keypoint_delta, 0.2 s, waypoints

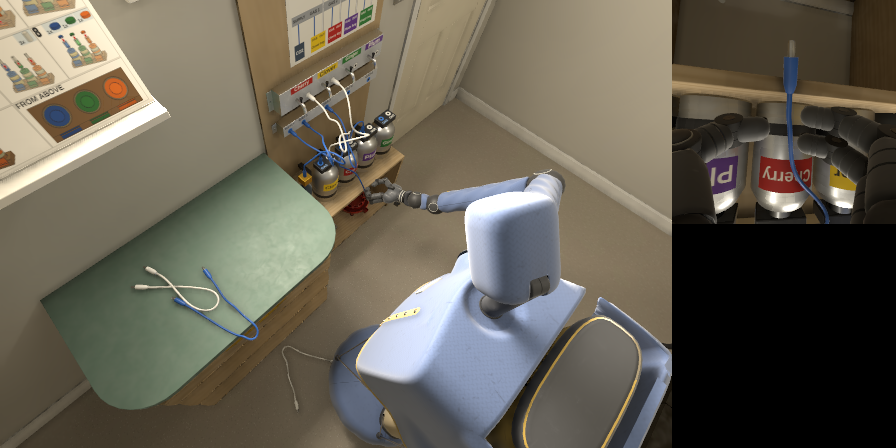R 242 1392 974, -73 42 54, -59 1 -81, 28, tips 0 -25 158, 15 25 160, -15 25 160. Base. Camera 1950, 4 88 48, 100 -5 0

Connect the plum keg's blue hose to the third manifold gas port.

R469514506504492505507491518t500504498i500497499m500496499 B500500500
